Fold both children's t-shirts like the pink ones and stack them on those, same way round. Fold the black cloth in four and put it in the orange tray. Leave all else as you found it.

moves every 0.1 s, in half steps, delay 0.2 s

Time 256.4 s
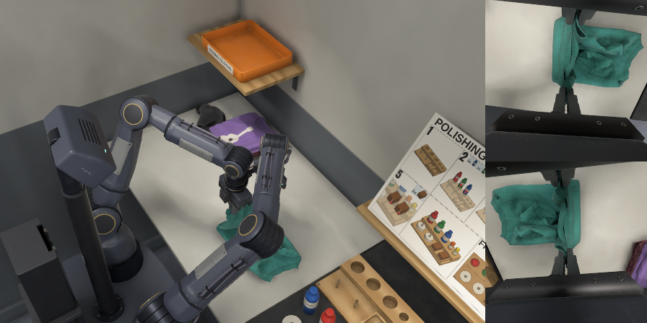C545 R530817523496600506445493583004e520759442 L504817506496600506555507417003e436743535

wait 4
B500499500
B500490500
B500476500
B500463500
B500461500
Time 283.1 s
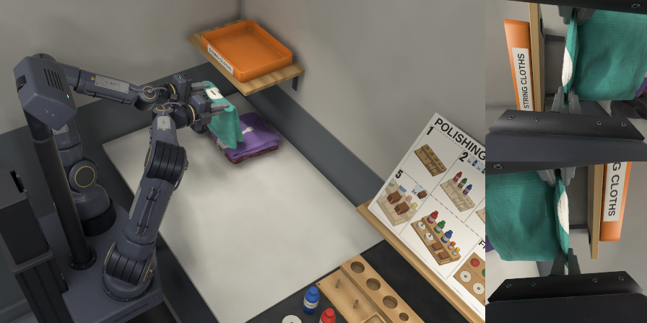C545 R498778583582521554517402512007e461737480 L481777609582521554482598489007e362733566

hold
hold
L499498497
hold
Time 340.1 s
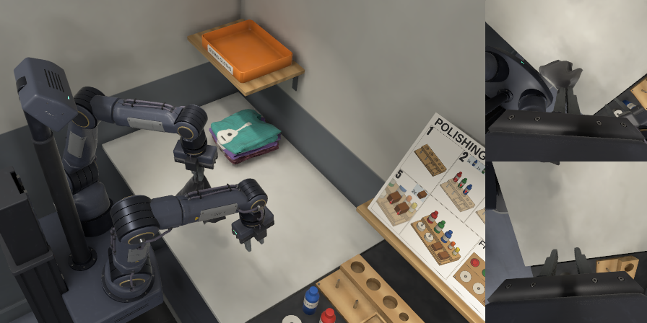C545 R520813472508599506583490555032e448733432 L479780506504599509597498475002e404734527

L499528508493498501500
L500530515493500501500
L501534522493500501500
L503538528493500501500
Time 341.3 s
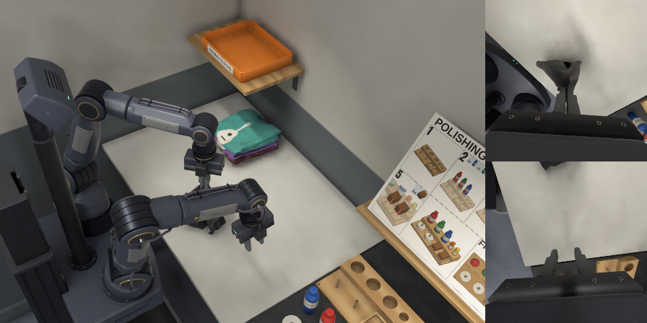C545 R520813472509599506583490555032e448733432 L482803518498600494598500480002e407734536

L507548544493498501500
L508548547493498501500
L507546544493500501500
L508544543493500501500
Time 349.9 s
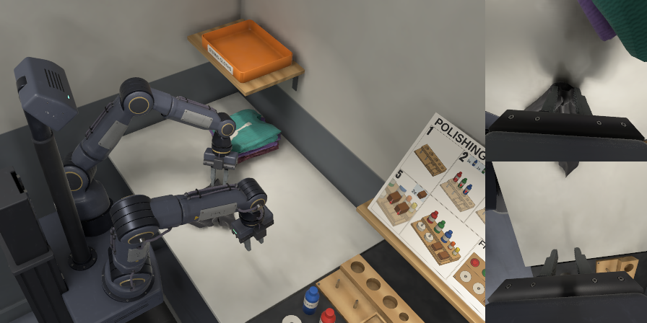C545 R519813472509599506583490555032e448733432 L491846559494595470598500480030e430749560

L501464513
L502462512
L500464509
L499464502500502500500
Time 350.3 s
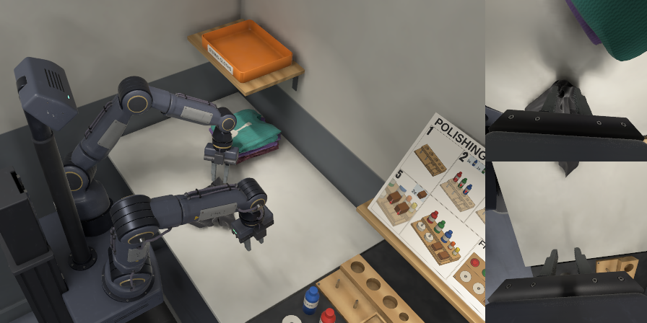C545 R519813472509599506583490555032e448733432 L492841561494595470598500480030e428748561

L497466497502506501500
L495468491503508499500
L494468489501506498500
L491468485500506500500
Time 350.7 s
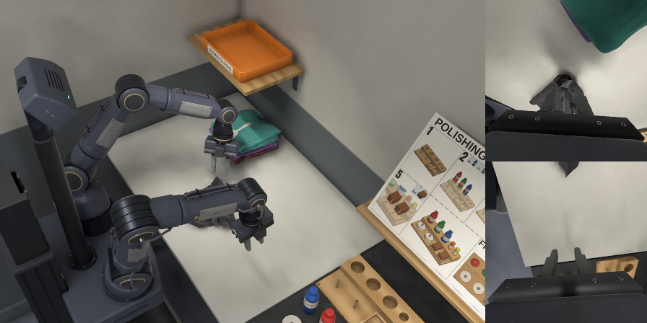C545 R519813472509599506583490555032e448733432 L492834562493595470598500478033e426747560

L493468482502506501500
L491470476503508499500
L490470474501508498500
L488468468500506500500
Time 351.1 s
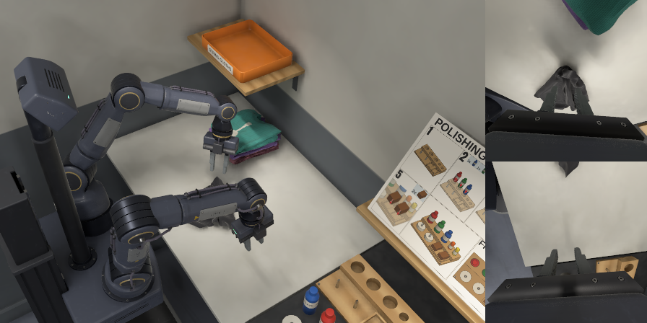C545 R519813472509599506583490555032e448733432 L491828559492596472596500473033e424744558

L487468466500506500500
L486470461502508501500
L486470457502508501500
L485468454501506498500
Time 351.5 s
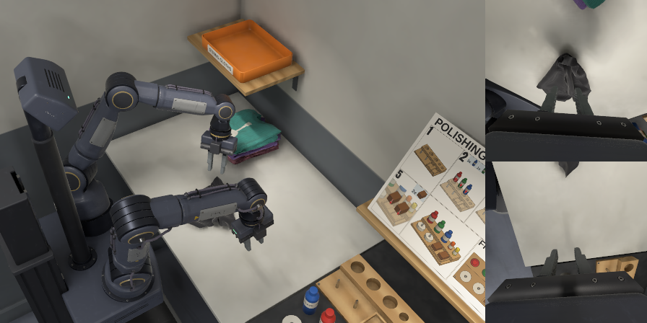C545 R519813472509599506583490555032e448733432 L489820551491596473595500468033e419741555

L484470456501506498500
L489482471
L494494489
hold
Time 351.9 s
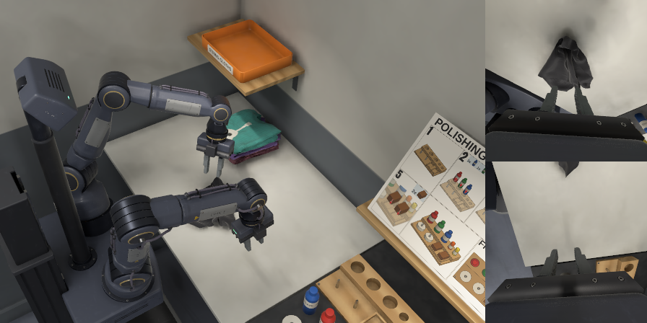C545 R519813472509599506583490555032e448733432 L486814542490596475593500463033e416738552

hold
R489500515502514501500 L488496512500514491500
R483502530502528501500 L481492524501528483503
R480504537502532501500 L476488529500534480500
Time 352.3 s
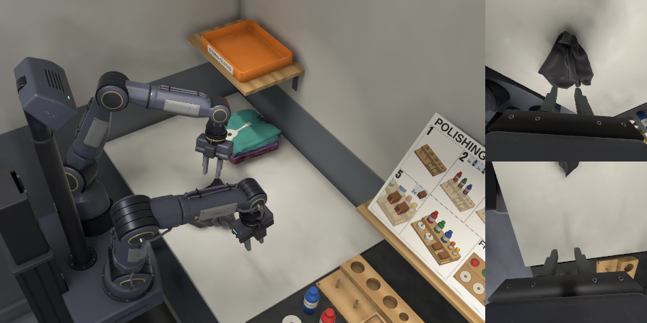C545 R519813473509599506584490554032e448733432 L486814541490596475593500462033e416738552

R480504537501534503500 L477490527500534480500
R480506535503534503500 L480492526501534478500
R481506533503534503500 L480492526501534478504
R481506533504534502500 L478490525501536478500
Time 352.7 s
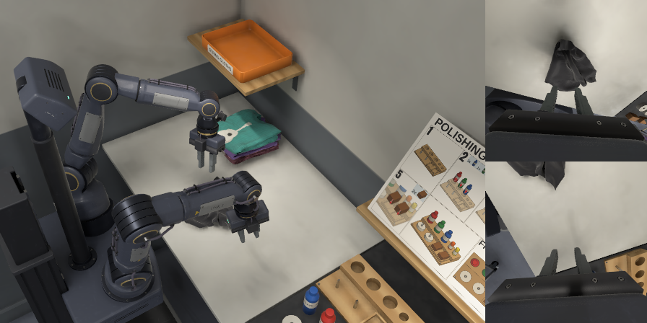C545 R516814480508600505594491532032e450733433 L481813547498597476580487441036e408735556

R484508532502534501500 L479490524502534481500
R484510532501534503500 L482492522502534481500
R484510532503534503500 L482494521500534480500
R484510532504534502500 L482492521501534478503
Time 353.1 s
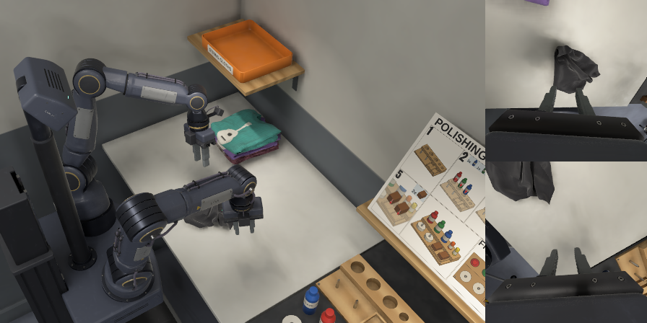C545 R512816487508600504599492507032e452734434 L477811553507597476559477423037e399733560

R483510530502532501500 L483492519501534478500
R485512529501534503500 L484494517501536478500
R485512529503534503500 L487494516500534480500
R485512529503534503500 L487494514502532481500
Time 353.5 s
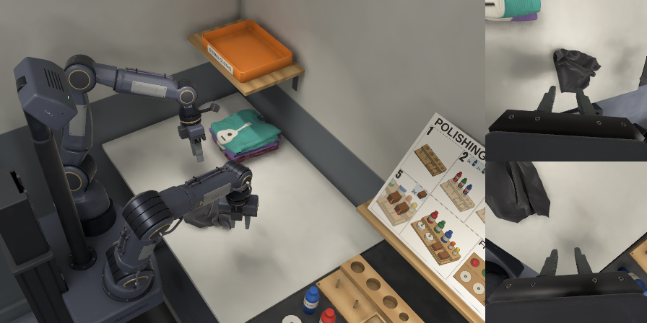C545 R509818494507600504598494483032e455734436 L474810557516595474533470411040e391733564

R486512527502534501500 L485494513503530484500
R487512525502534501500 L487496514503528484503
R487512525503532503500e520506509 L488496512501528483500
R488514523503528503500 L488496512501528483500
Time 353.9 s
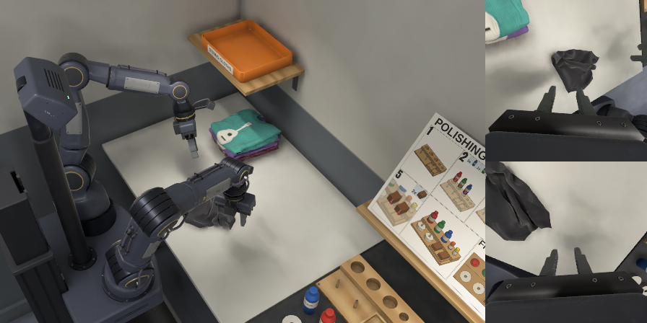C545 R507821500506600503591496458032e459734438 L472809560522593470507468406040e385732566

R488516523500522504500 L488494512501528483505
R488516523500520504500 L488494512501528483500
R488518523500520504500 L489496510503530484500
R490518522502520505500 L490496509503530484500
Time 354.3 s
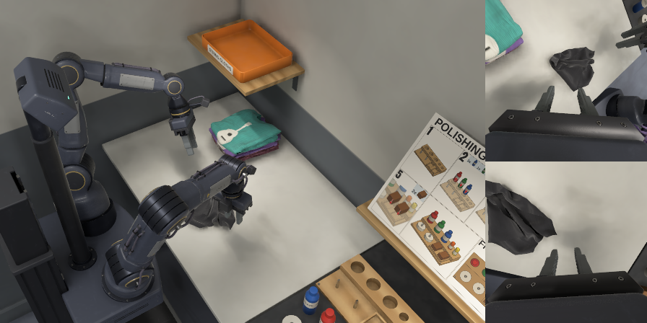C545 R504825505504600503581499441032e463736441 L470808563527590466484469406045e381733568

R490520522502518505500 L490496509501528483500
R490522522501518503500 L490496509501528483500
R489522519501518503500 L490496509501528483503
R490524518500520504500 L491496507501528483500
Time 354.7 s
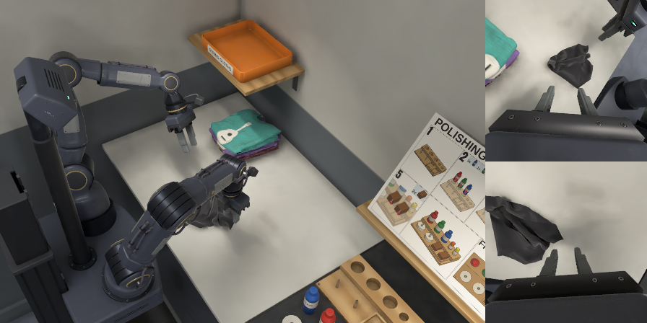C545 R502829510501600504572502430032e468737445 L468807565530587461460474412045e378733569

R489524519502520505500 L491496505501530483505
R492524518502520505500 L493498506503528484500
R493524517500518504500 L494498504503526484500
R495514511501510503500 L496498500502516490500
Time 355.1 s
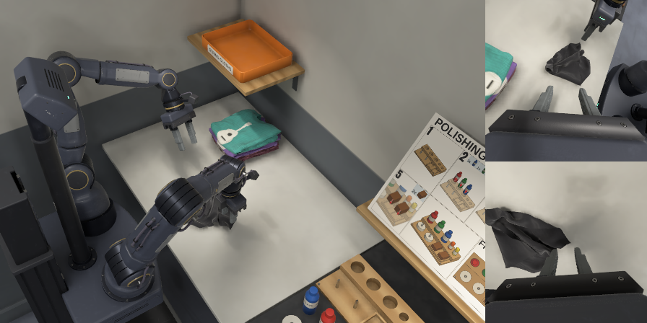C545 R501834514498600504561504421032e472738449 L466807567531583455439481423050e377733570

R497504503 L498498499
hold
L498498499500500500500
hold
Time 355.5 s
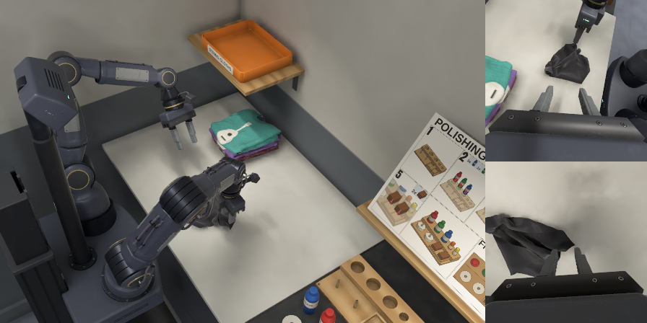C545 R500837516497600505555506417032e474739451 L466807567532582453431486429050e377734571

R498500499500500500503
R500508500
R500518500500500500504
R501522498
R499524497
R500524500
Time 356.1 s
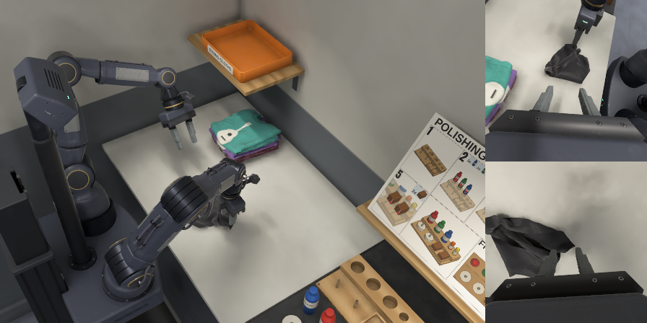C545 R500839516497600505555506417036e475740452 L466807567532582453431486429050e377734571

R500522500
R500522500
R500522500500500500504
R500524500
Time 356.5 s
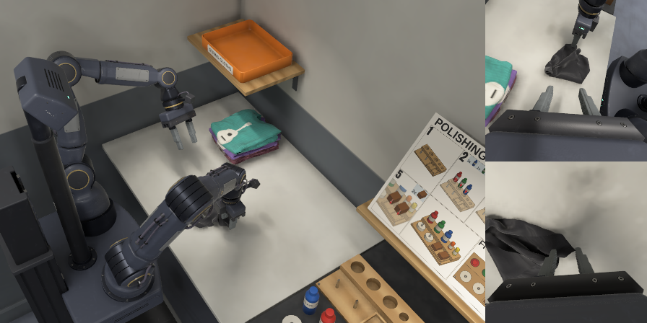C545 R500844516497600505555506417036e477741454 L466807567532582453431486429050e377734571

R501522498
R499512497
R498504499
hold
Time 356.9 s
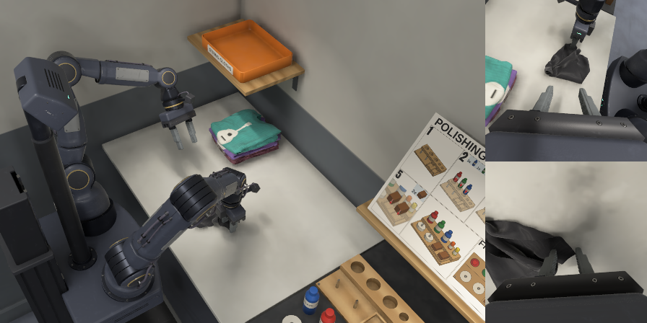C545 R501850516497600504555506417036e480743456 L466807567532582453431486429050e377734571

hold
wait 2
R497502501500500500494
R497502501500500500490
R497502503500500500490
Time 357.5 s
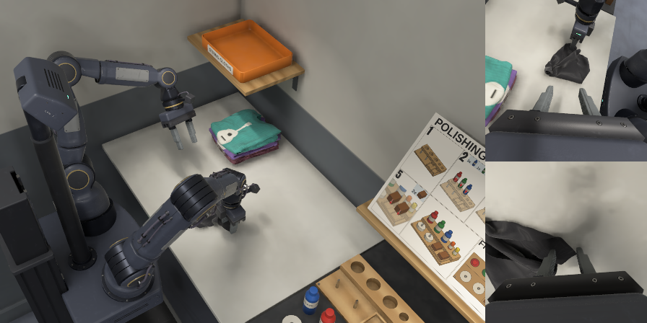C545 R501850516497600504555505417040e480743457 L466807567532582453431486429050e377734571

R494502504500500500490
R493502506
R494502504502500501490
R496502505502500501490
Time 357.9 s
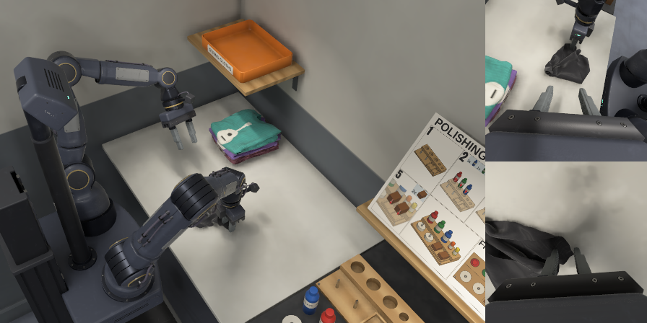C545 R500850517497600504555505417030e480743457 L466807567532582453431486429050e377734571

R495502502500500500490
R494502504
R494502504500500500490
R496502505
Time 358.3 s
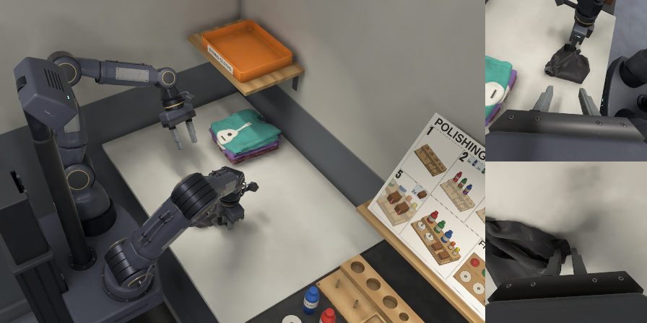C545 R500850518497600504555505417020e480743458 L466807567532582453431486429050e377734571

R497502503500500500494
R495502502500500500495
R495502502
hold
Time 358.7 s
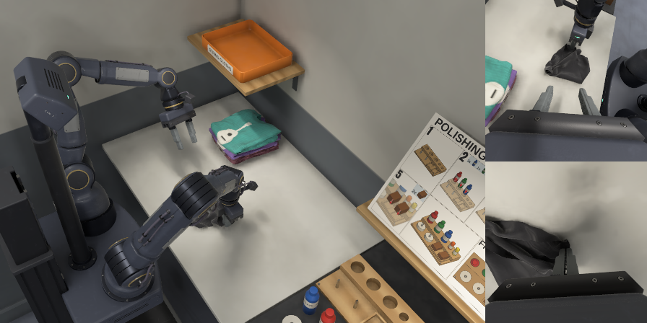C545 R499850519497600504555505417002e480743459 L466807567532582453431486429050e377734571

hold
R498502499
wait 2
R497490501503498499500
R495476502503496499500
R494466504500494500500
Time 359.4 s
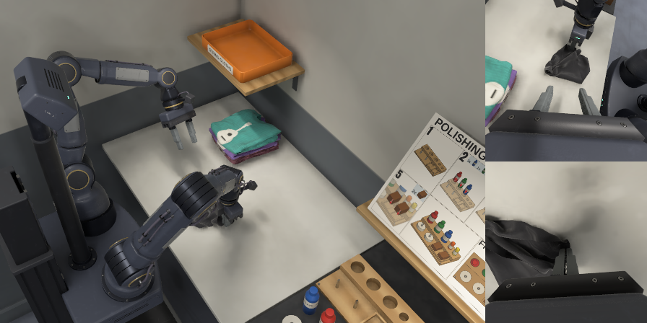C545 R499850519497600504555505417002e480743459 L466807567532582453431486429050e377734571

R494464504500494500500
R496464505500494500500
R497462503500494500500
R497460503500494500500
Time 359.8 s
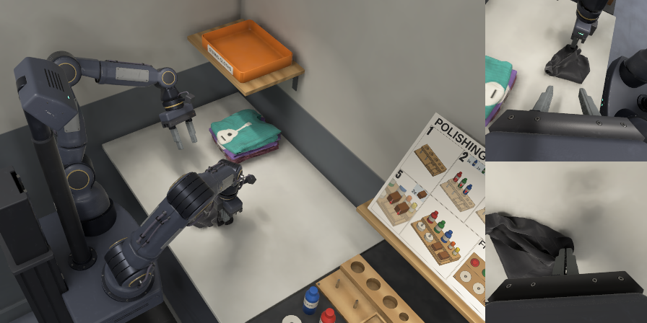C545 R498843520497600505558506419002e478741457 L466807567532582453431486429050e377734571

R497458501501492498500
R497456501500484496500
R496454500500476496500
R497450501501472494500
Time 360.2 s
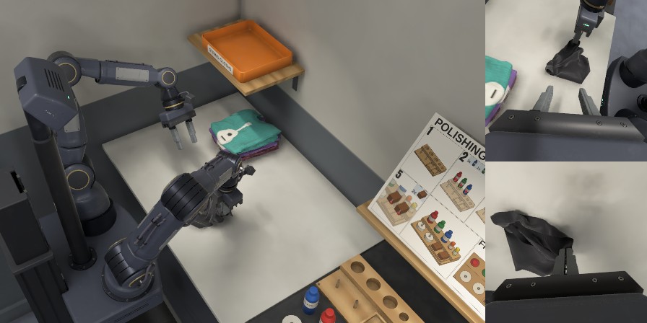C545 R497835521497600505563505423002e474739454 L466807567532582453431486429050e377734571

R497446501499470493500
R497444501499470493500
R497444501501472494500
R498440499501470494500
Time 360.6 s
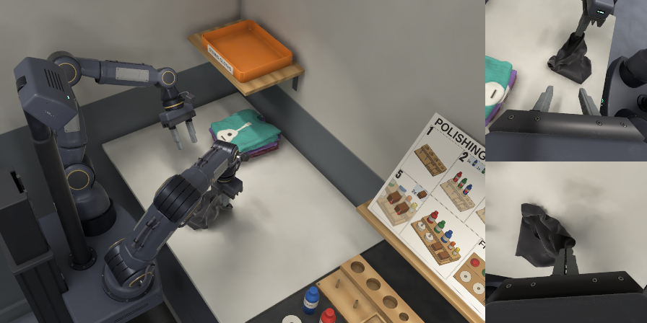C545 R497824521501600504578502437002e471737451 L466807567532582453431486429050e377734571

R498438499499470493500
R497438501499470493500
R497440501500472496500
R498440499500472496500
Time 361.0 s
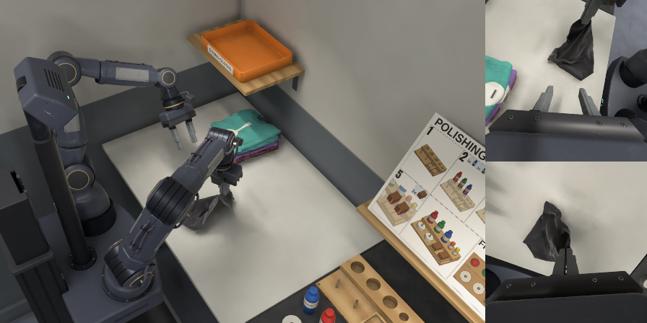C545 R497810522506600505591497459002e466736447 L466807567532582453431486429050e377734571

R500442500499472493500
R500440500499470493500
R498442499501470494500
R498446499501472494500
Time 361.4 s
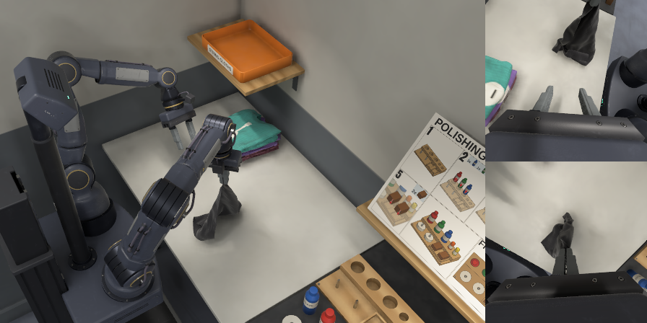C545 R497799522508599506597493476002e464735446 L466807567532582453431486429050e377734571

R498448499499472493500
R500450500499470493500
R501454498499470493500
R501454498497468492500
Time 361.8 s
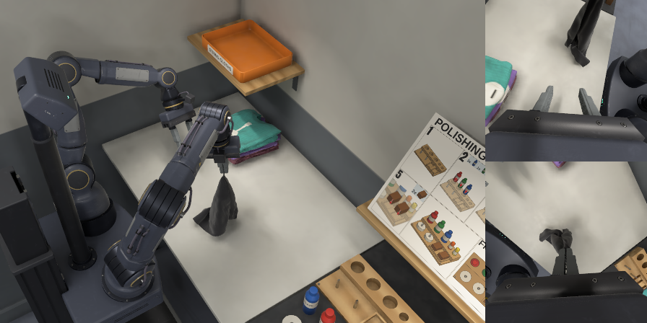C545 R497786522512599508599488500002e462734444 L466807567532582453431486429050e377734571

R501454498498468490500
R502456496500468491500
R502458494499468493500
R504458495497468492500
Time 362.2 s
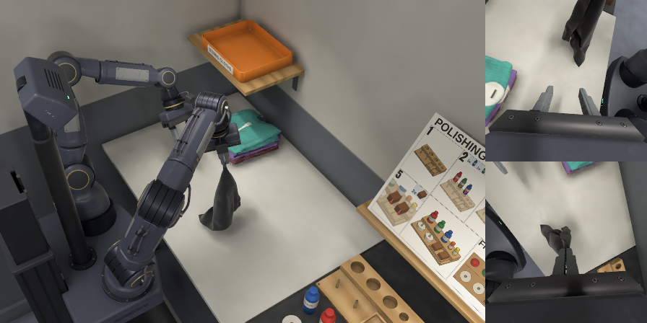C545 R498778522516598509596483521002e462734444 L466807567532582453431486429050e377734571

R504460495497468492500
R505460493497468492500e507502499
R505462493499470493500
R503478497498482495500
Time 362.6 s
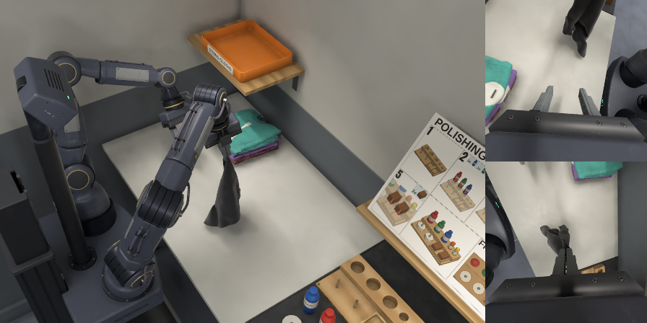C545 R499769521518598512587478544002e461734444 L466807567532582453431486429050e377734571

hold
hold
hold
hold
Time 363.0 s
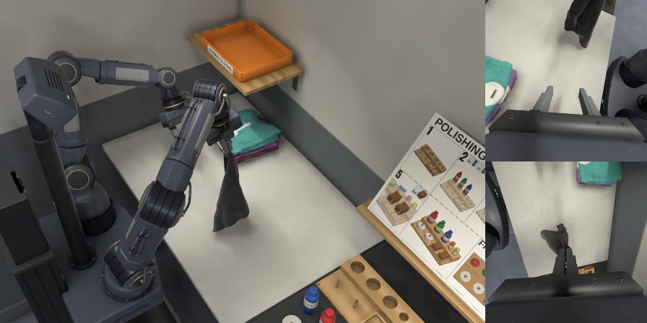C545 R500765521520597513581476553002e462734444 L466807567532582453431486429050e377734571

hold
R497498497
hold
hold
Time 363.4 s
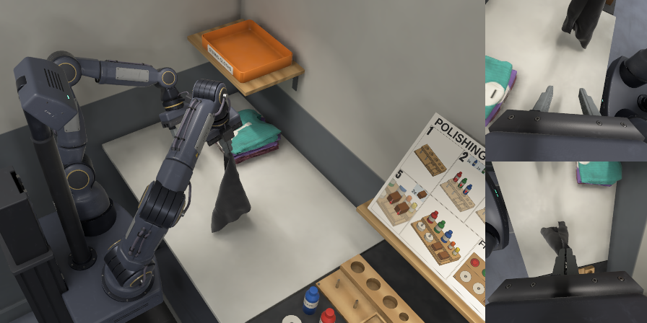C545 R499765521520597513581476553002e462734444 L466807567532582453431486429050e377734571

R499500497
hold
hold
hold
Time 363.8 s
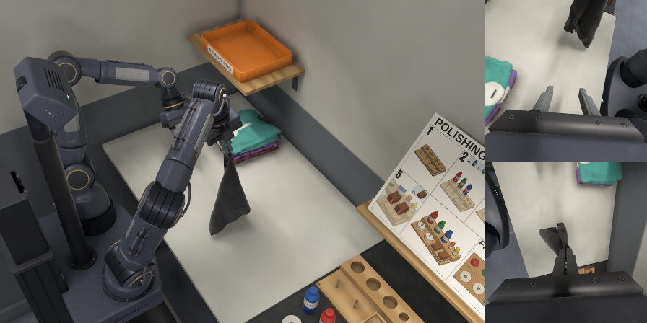C545 R499765520520597513581476553002e462734444 L466807567532582453431486429050e377734571

hold
hold
hold
hold
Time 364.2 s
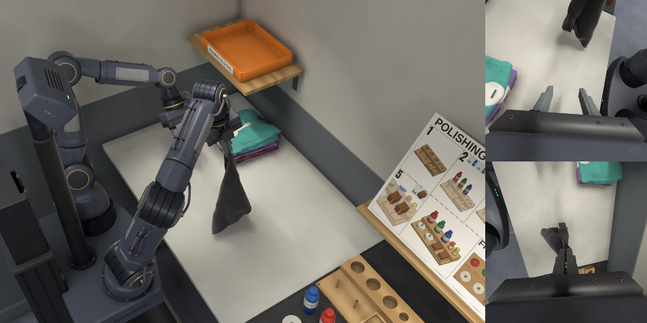C545 R499765520520597513581476553002e462734444 L466807567532582453431486429050e377734571

hold
hold
hold
hold
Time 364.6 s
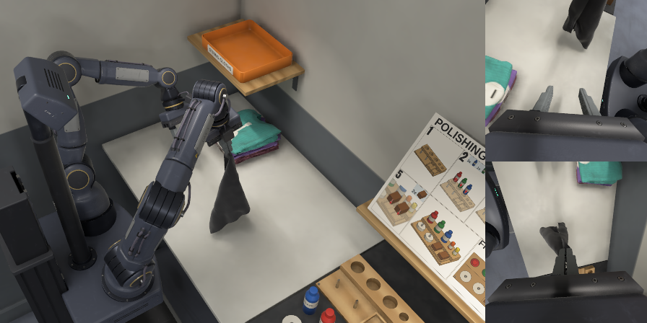C545 R499765520520597513581476553002e462734444 L466807567532582453431486429050e377734571

hold
hold
hold
hold
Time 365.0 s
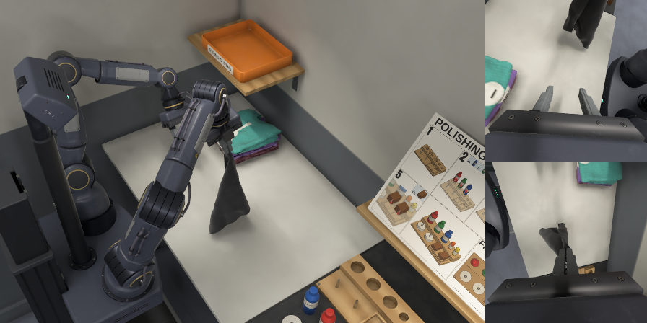C545 R499765520520597513581476553002e462734444 L466807567532582453431486429050e377734571

hold
hold
hold
hold
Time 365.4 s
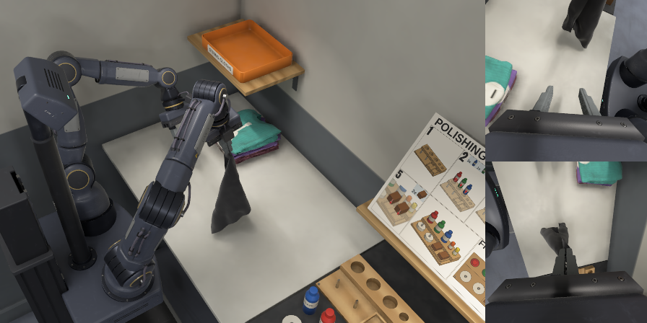C545 R499765520520597513581476553002e462734444 L466807567532582453431486429050e377734571

hold
hold
hold
hold
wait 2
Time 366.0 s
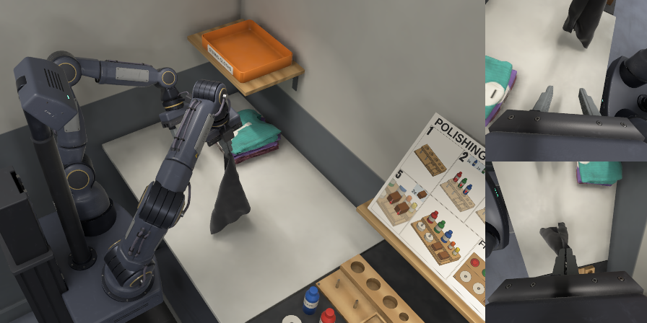C545 R499765520520597513581476553002e462734444 L466807567532582453431486429050e377734571

R501498498504514502500
R504496500507530503500
R507496499509538504500
R507498499508538506500
R505498498508538506500
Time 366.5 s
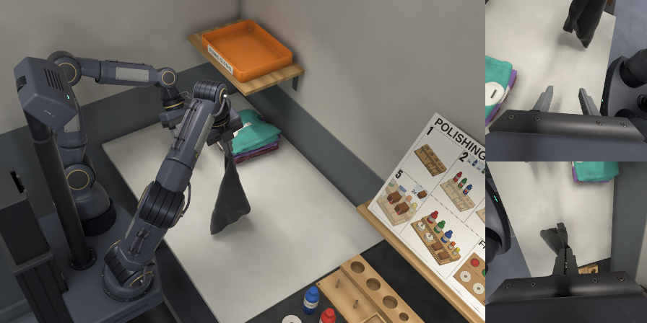C545 R500765520520597513587476544002e462734444 L466807567532582453431486429050e377734571

R505496498508536506500
R507496499507536503500
R507498499507538503500
R504498500508538506500
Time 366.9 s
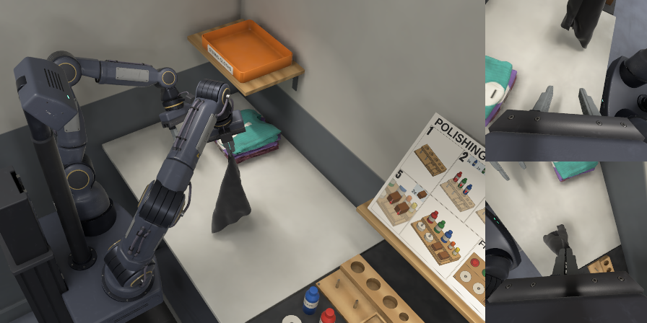C545 R502765520520597514596478517002e462734444 L466807567532582453431486429050e377734571

R505496498508536506500
R507496499508536506500
R507498499507538505500
R505498498507538505500
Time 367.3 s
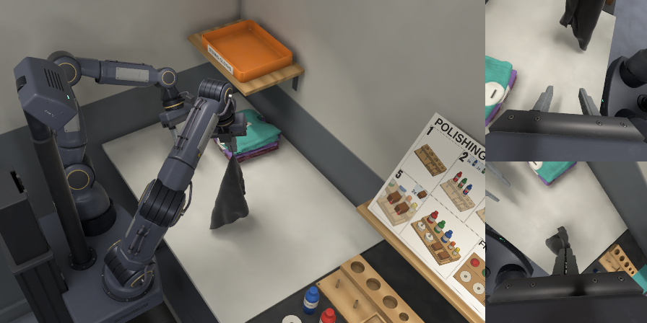C545 R503764520520597514598482489002e462734445 L466807567532582453431486429050e377734571

R505498498509538504500
R505498498509536504500
R505498498507536505500
R506498501507536505500 L498500499499496497500
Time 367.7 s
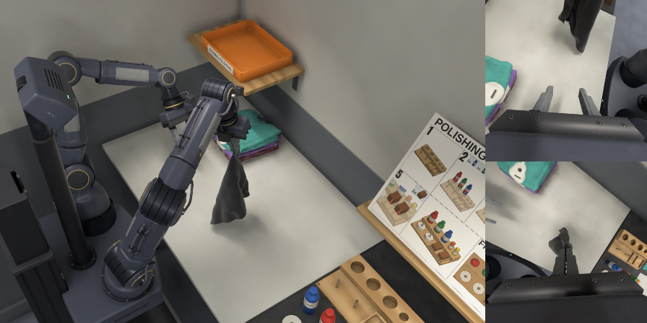C545 R505764520520597513591487461002e462734446 L466807567532582453431486429050e377734571

R506498501508538506500 L498500499498492495500
R505496498509538504500 L497498497499490493500
R505498498509538504500 L498498495500490491500
R505498498508538506500 L499498493500490491500
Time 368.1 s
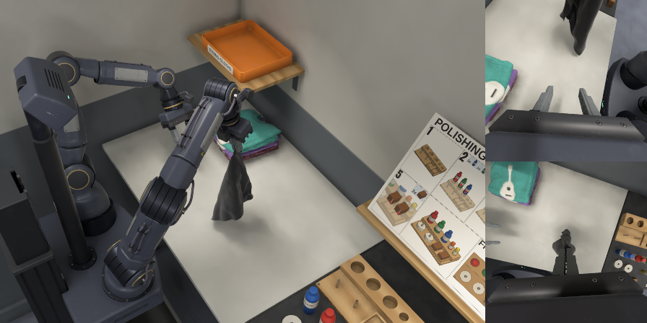C545 R507764521520597513578493437002e463734447 L466807567535581453433486427050e375733570

R505498498508536506500 L501498494500490491500
R505498498507536505500 L501498492499492493500
R505498498507538505500 L498498490499492493500
R507500499509538504500 L498498490499490493500
